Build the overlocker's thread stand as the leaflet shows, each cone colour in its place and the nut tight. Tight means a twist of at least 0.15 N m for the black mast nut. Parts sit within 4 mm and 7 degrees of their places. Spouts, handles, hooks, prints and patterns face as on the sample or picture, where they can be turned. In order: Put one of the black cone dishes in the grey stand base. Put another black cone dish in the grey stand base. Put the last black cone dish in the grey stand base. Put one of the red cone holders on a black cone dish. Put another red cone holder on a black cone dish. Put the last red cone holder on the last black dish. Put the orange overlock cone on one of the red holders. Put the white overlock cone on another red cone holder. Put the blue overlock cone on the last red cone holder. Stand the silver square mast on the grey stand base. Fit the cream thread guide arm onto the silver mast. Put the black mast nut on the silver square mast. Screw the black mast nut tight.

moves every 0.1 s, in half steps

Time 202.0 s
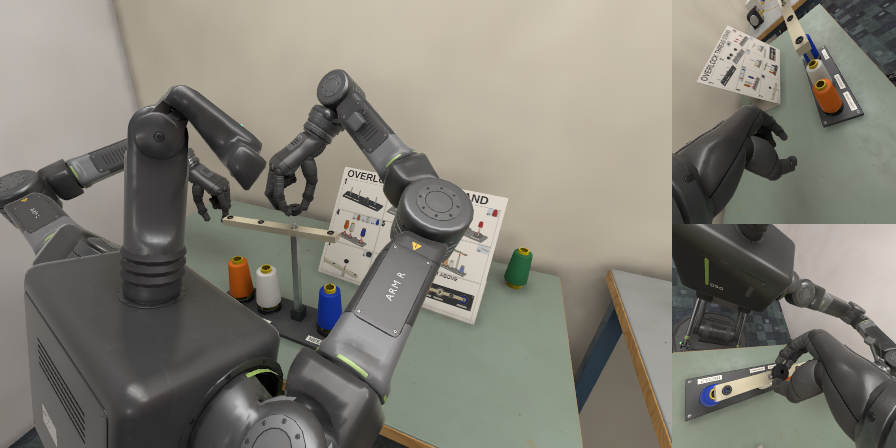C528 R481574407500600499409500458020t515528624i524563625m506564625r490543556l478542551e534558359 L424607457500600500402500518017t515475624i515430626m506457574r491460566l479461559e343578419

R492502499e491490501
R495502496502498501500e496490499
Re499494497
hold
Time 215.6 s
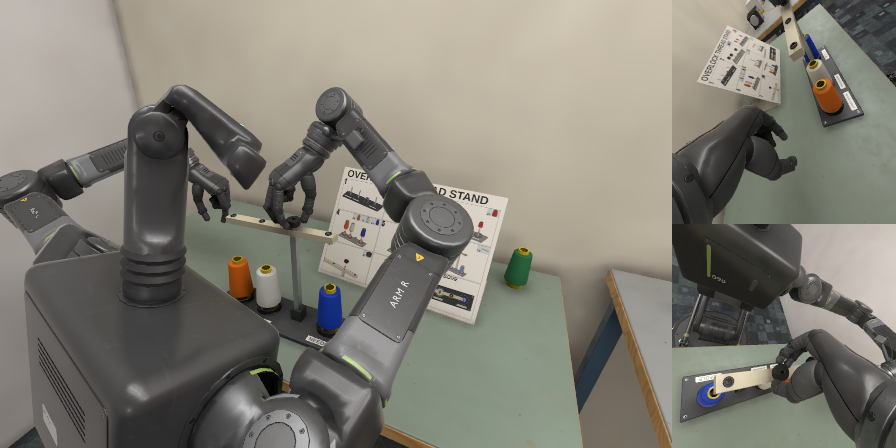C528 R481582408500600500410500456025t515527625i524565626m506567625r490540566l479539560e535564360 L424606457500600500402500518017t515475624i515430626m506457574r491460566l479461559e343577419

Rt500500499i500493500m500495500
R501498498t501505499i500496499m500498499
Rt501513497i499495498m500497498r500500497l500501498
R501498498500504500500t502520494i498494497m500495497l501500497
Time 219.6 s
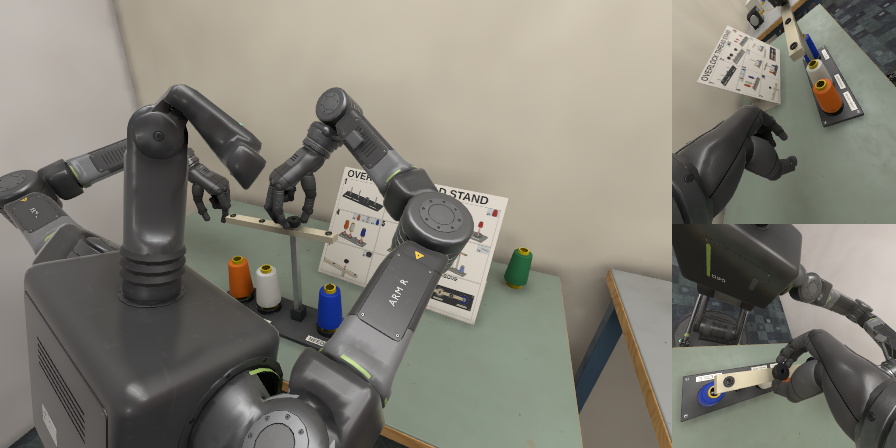C528 R481582408500600500410500457024t515527625i523566626m506566626r491540566l479539559e535563360 L424606457500600500402500518017t515475624i515430626m506457574r491460566l479461559e343578419

Rt500501500i500493500m500499500
Rt501506499i500497499m500498499
R499498497t501513496i499495498m500495497r500501498l500500498
R499498496500516500500t501515496r500500497
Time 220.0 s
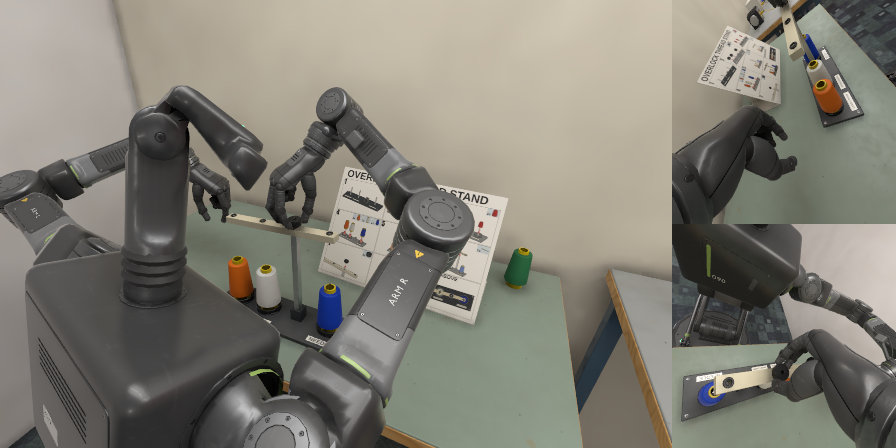C528 R481582408500600499410500456021t515528625i524563626m506565625r491540565l479539559e535562360 L424606457500600500402500518017t515475624i515430626m506457574r491460566l479461559e343578419

R497498495501554498500t501515496i499493498m500493498l501500497
R500498494501586498500t502513497i499492498r500500497e563486443
R500498494502600501500t502514496l501501498
R498498493502604501500t503516495i498492497m500492497r499500497l500500498e555460423
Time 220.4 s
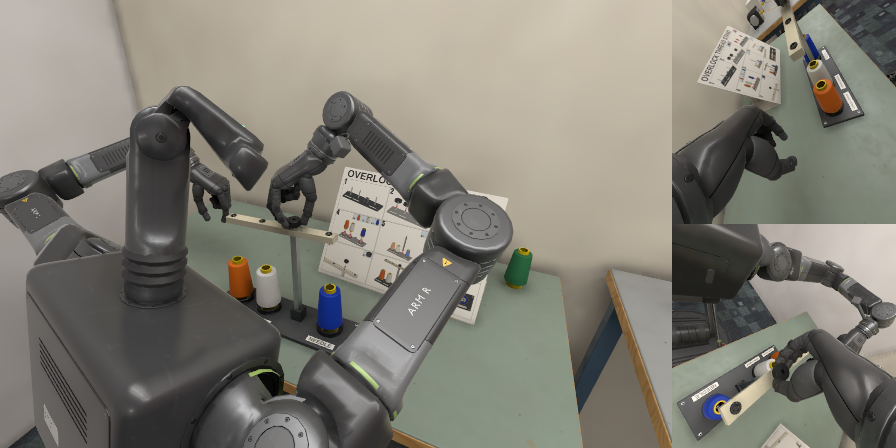C528 R481582408501600500400501506020t514529625i524563626m506564626r491540561l479540555e546560350 L424606457500600500402500518017t515475624i515430626m506457574r491460566l479461559e343578419

R496498494500606500500t503518495i498491497m500491497r499500497l500500498
R495498496500606500500t503519494m500491496l500500498e515426427
R496498499500604500500r500501497l500501498
R498496499500604500500l500501498e472402436
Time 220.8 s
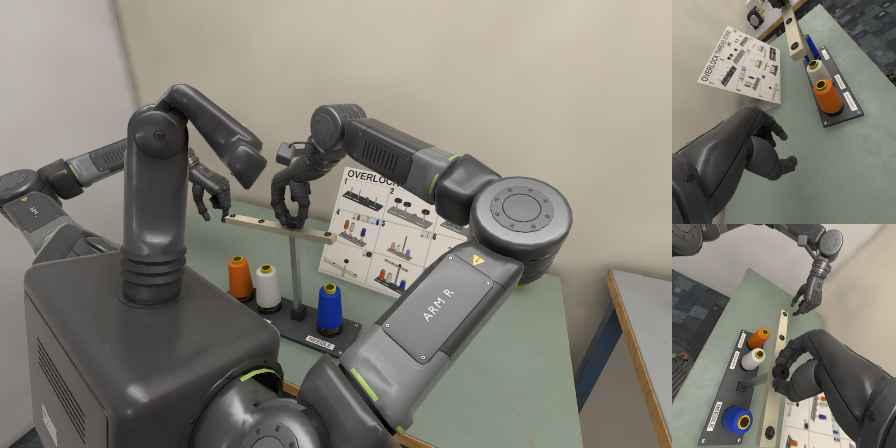C528 R480582407501600499430501571020t514529624i524563626m507564625r490540558l479540553e550546335 L424606457500600500402500518017t515475624i515430626m506457574r491460566l479461559e343577419

R498496499502604501500
R499498497501604498500
R501498498501604498500m499491497r500502499l500501499e428432493
R500498500500604500500e443472532
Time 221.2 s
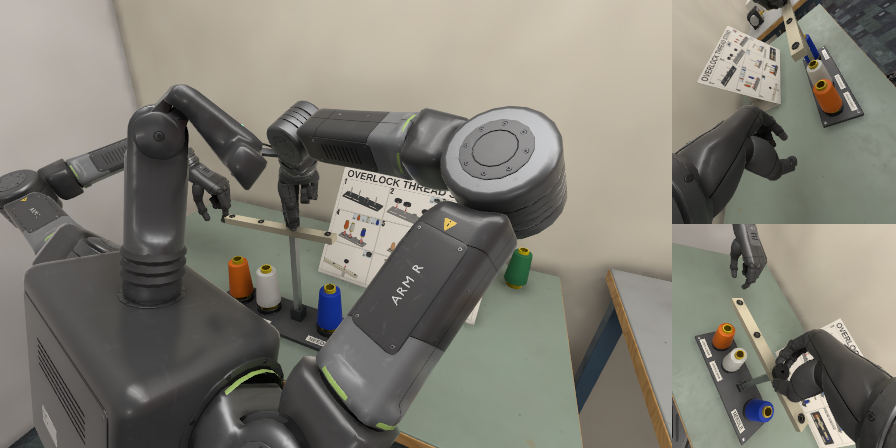C528 R480582407501600499495501600020t514529624i524563626m506564625r490541557l478541551e538528328 L424606457500600500402500518017t515475624i515430626m506457574r491460566l479461559e343578419

R502498501500606500500e447492554
R502496501500590500500t502511497i499494498m500494498e445494552
R499496497501552498500t500502500i500499500m500499500r500499500
Rt500499500i500501500m500501500
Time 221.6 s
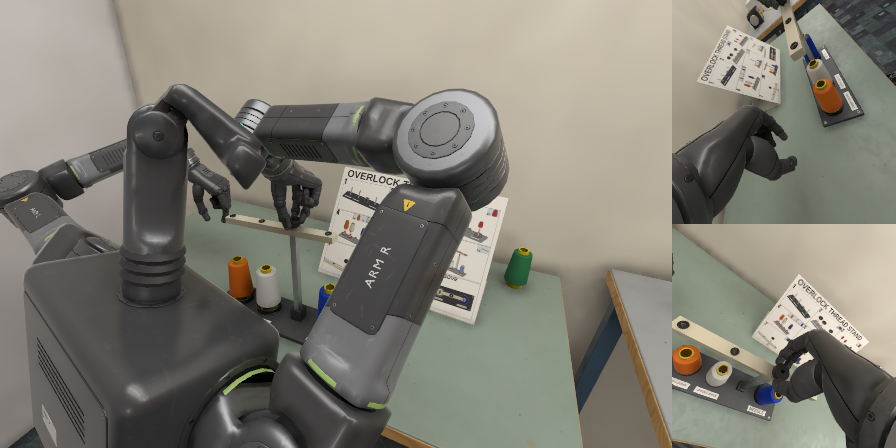C528 R480582408500600499552501586021t514528625i524563626m506565626r490542556l478542551e529526336 L424607458500600500402500518017t515475624i515430626m506457574r491460566l479461559e343578419

R499498496500500500500t500499500i500502500m500502500
R501498496499482502500t501499500i500502500m500502500
R503498499499446502500t501498500i500502500m500502500
R503498499500414500500t500494500i500507500m500506500r500499502l500499501
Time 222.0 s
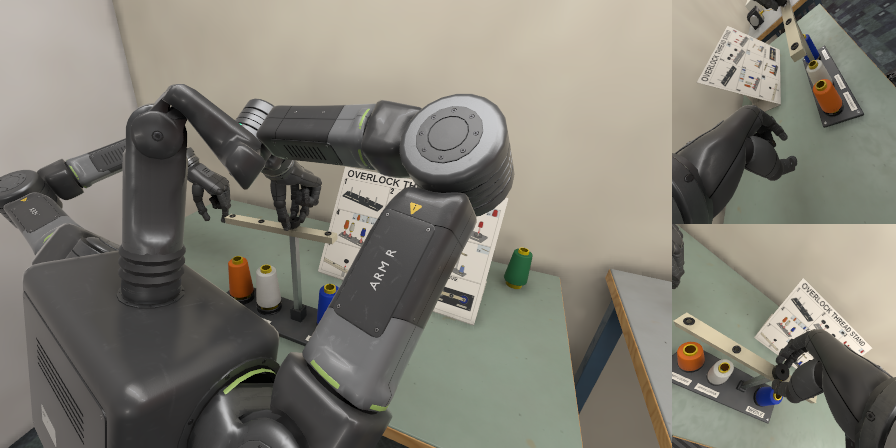C528 R480582408500600499538501593026t515526625i524566626m506567626r490542556l478542551e533529335 L424606457501600500402501518017t515475624i515430626m506457574r491460566l479461559e343578419

R505500497500398500500t500495500r500499506l501498505
R503498497500396500500m500503500r500499505l500499503e575582503
R503498497499398502500l501499505
R501496498502396501500t501500500r500500502l500499504
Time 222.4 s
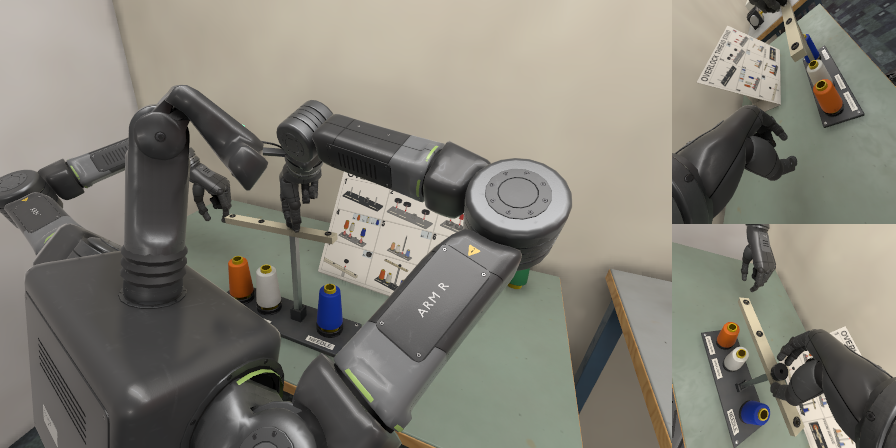C528 R481582408500600498467502595036t514521625i524572626m506572626r490540561l478540555e549545336 L424606457500600500402500518017t515475624i515430626m506457574r491460566l479461559e343578419

R503498499502396501500r500500502
R501500498502396501500r500500502e505578548
R501500498500396500500r500500502l501500502
R499498496500396500500r500500502
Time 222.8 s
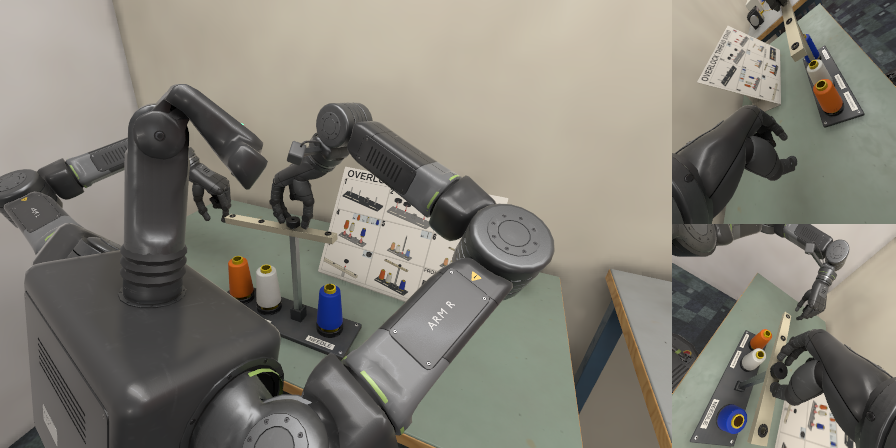C528 R481582408501600499413501549036t515521625i524572626m506572626r490540564l478539559e551561345 L424606458500600500402500518017t515475624i515430626m506457574r491460566l479461559e343577419

R499498496500394500500r500500502
R501498498502394501500e438522566
R501498498502396501500e428494560
R499498496500412500500t500506500i500494500m500495500e434472541
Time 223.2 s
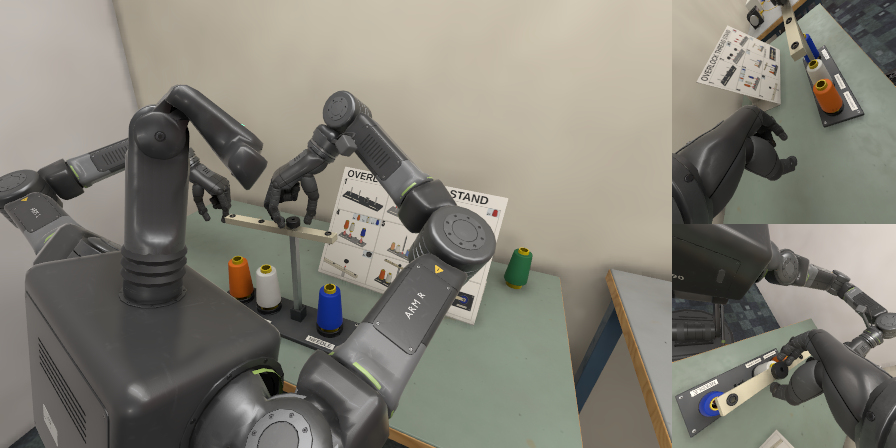C528 R481582408500600500403500478036t515521625i524572626m506572626r490540566l479539560e540567358 L424607458500600500402500518017t515475624i515430626m506457574r491460566l479461559e343578419

R499498496500450500500m500494500e461468517
R501498496t500506500i500493500m500494500
Rt500505500i500493500m500494500
Rt500505500i500498500m500494500
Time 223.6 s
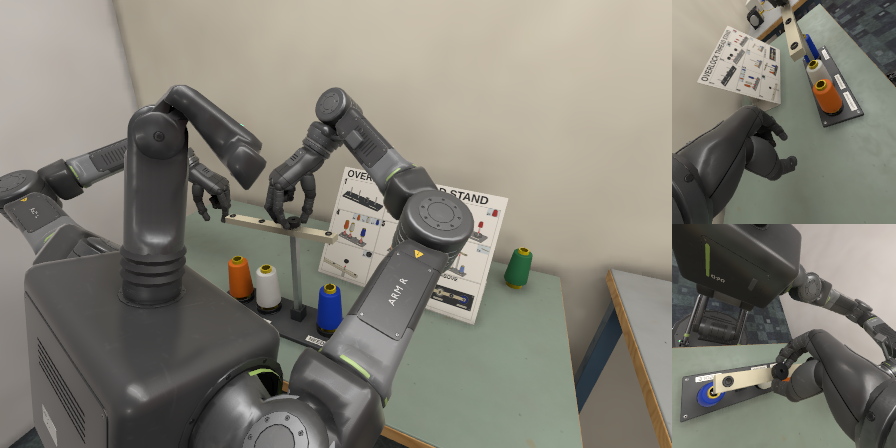C528 R481582408500600500410500457023t515527625i524565626m506565626r490540566l479539560e535563360 L424606457500600500402500518017t515475624i515430626m506457574r491460566l479461559e343578419

Rt500503499i499497499m500498499
Rt501510497i499494498m500496498r500500499l500500498
R499498497500502500500t501514496i499492498m500495497r500500497l500500497
R501498498500532500500
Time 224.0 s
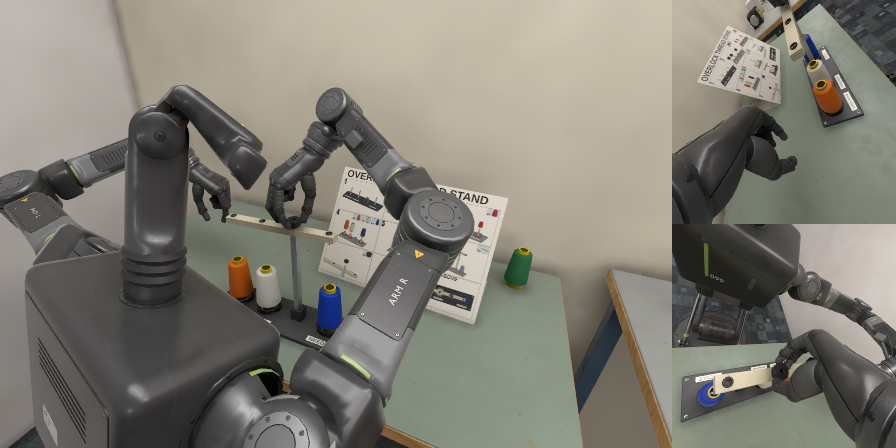C528 R481582408500600499409500459021t515528625i525564626m506564626r490540564l479539558e535563360 L424606458500600500402500518017t515475624i515430626m506457574r491460566l479461559e343578419

R501498496501572498500t501514496i498492498m500494497r500500497l501500497e556490451
R502498494501598498500t502515496m500493498r500500497
R500498494502606501500t502516495i498491497m500492497l501501498e563464422
R499498496502604501500t503518495i498490497m500491497r500500497l500500498
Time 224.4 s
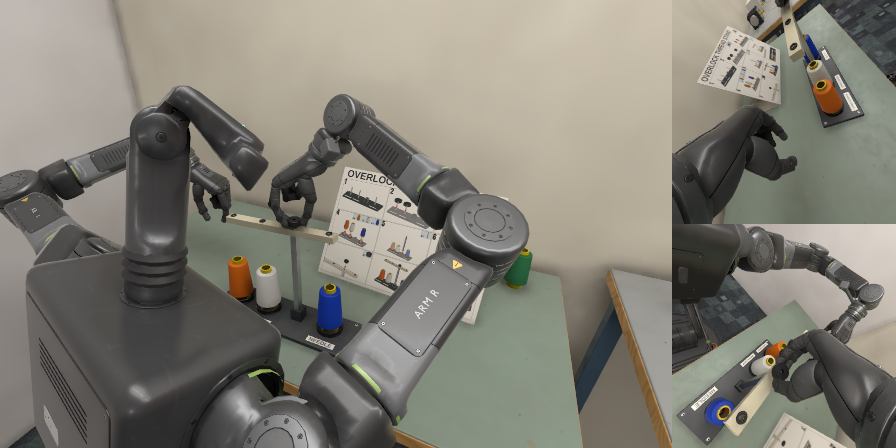C528 R481582408501600500403501525020t514529624i524564626m506564625r491540561l480540555e547559348 L424606457500600500402500518017t515475624i515430626m506457574r491460566l479461559e343578419

R499498496502606501500l500500498
R499498496500604500500r499501497l500500498e507422428
R499498496500606500500t503519494l500501498
R499498496500604500500
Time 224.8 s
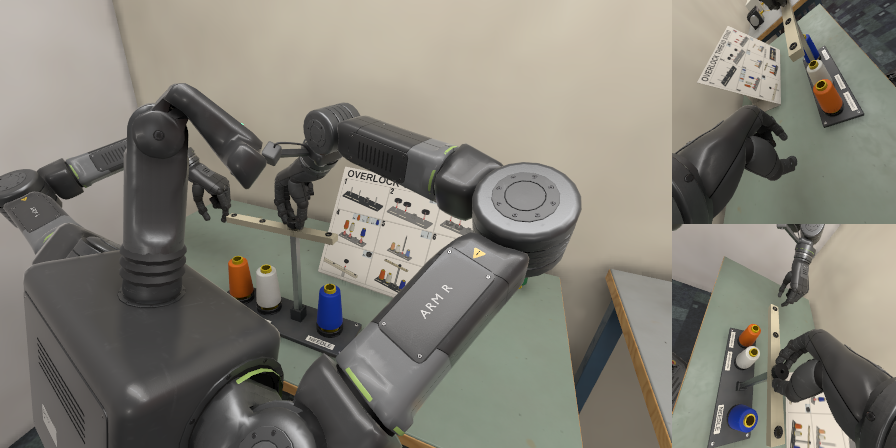C528 R481582408500600499445501584020t515529624i524564626m506563625r490541557l479540552e549543333 L424606457500600500402500518017t515475624i515430626m506457574r491460566l479461559e343577419

R499498496500604500500e433396453
R499498497501604498500r500501499l500501499e422410474
R501498498501604498500e436450510
R501498498500604500500e449488546
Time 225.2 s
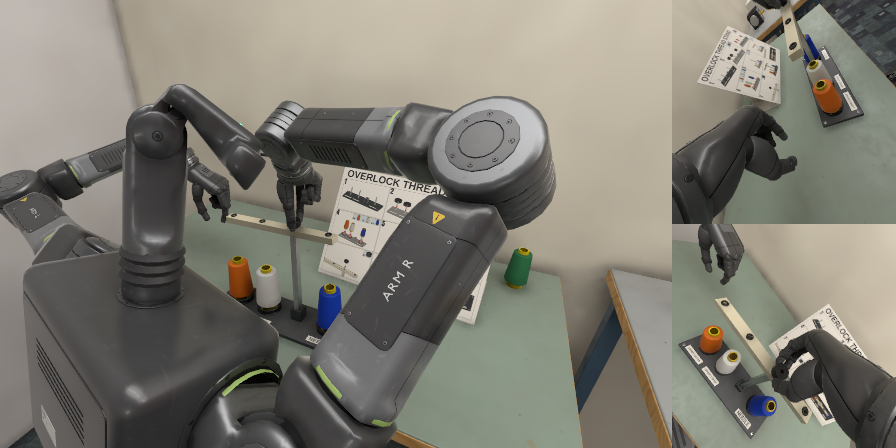C528 R481582408500600499515501599020t515529624i524564626m506564625r490542556l478541551e537527328 L424606457501600500402500518017t515475624i515430626m506457574r491460566l479461559e343578419

R501498498500602500500t502516495i499491497m500493497r500501499e450504562
R499498497500574500500t501507499i500496499m500497499r500501500e460506550
Rt500499500i500501500m500501500r500499500
Rt500499500m500501500
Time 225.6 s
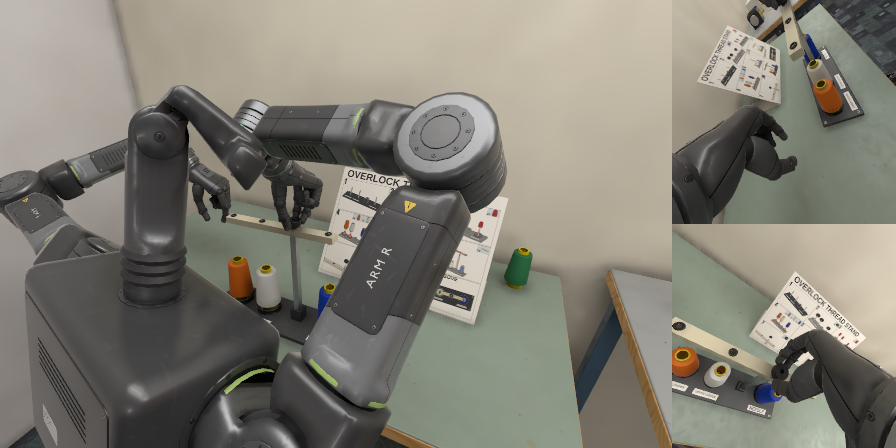C528 R481582408500600499553501585023t515527625i524565626m506565626r490541556l478541551e530527336 L424606458500600500402500518017t515475624i515430626m506457574r491460566l479461559e343578419

R500498494500496500500t500499500i499502500m500502500
R499498496500466500500t500498500i499502500m500502500
R501498498500426500500t501496500i500505500m500505500r500500501l500500501
R503498499500402500500t500495500i500507500m500506500r500498503l500499501
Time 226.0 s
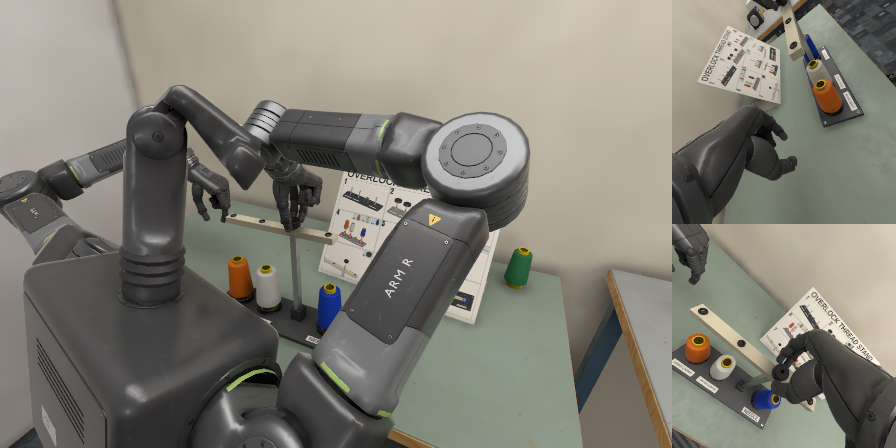C528 R481582408500600499523501597030t515524625i524569626m506569626r490541557l478541552e537532335 L424606457501600500402501518017t515475624i515430626m506457574r491460566l479461559e343578419

R504498499500396500500i500505500r500499505l501498505e578578498
R500498500499394502500t500499500l500499503
R500498500501396503500r500500503l500499502
R501498498502398501500i500499500r500501504l500500502
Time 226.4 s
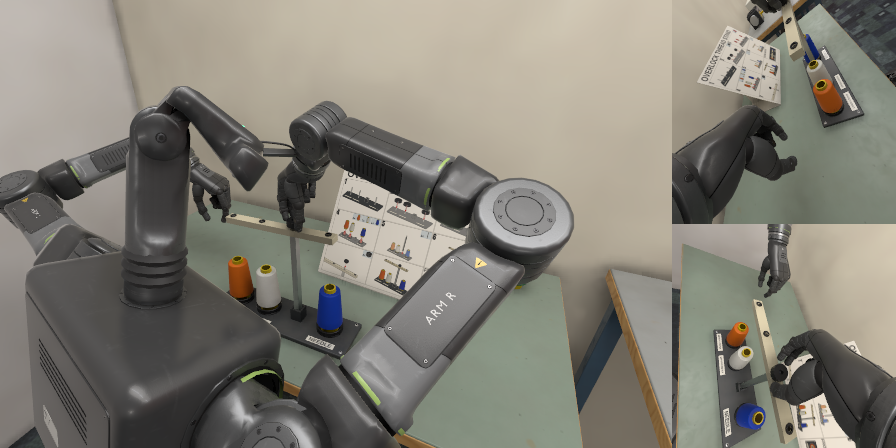C528 R481582408500600499451501587036t515522625i524573626m506572626r490540562l478540555e551549337 L424606457500600500402500518017t515475624i515430626m506457574r491460566l479461559e343578419

R501498498502396501500e512576542
R501498498500394500500r500501503
R501498498500394500500r500500502l500500502
R501500496502394501500
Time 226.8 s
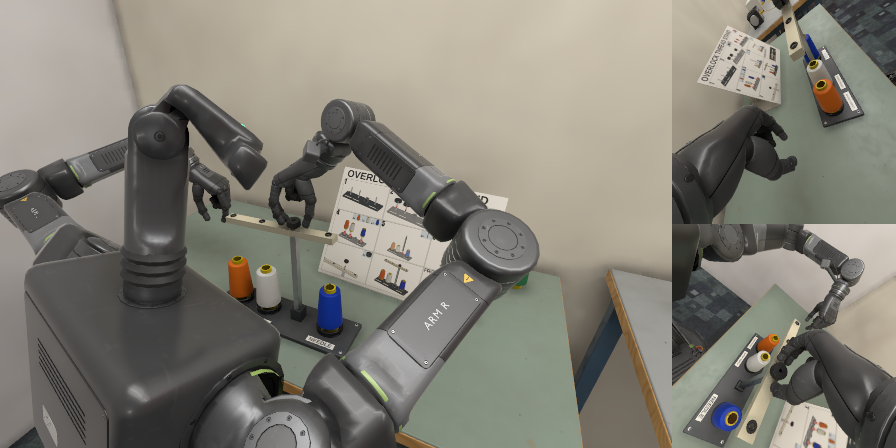C528 R481582408500600499405501532035t515522625i524572626m506572626r490540566l478540558e550564347 L424606458500600500402500518017t515475624i515430626m506457574r491460566l479461559e343577419

R501498498502396501500e444530568
R499498497500396500500l501500501
R499498496500398500500t500503500i500496500m500497500e426482552
R499498496500428500500t500506500i500493500m500494500e448466525
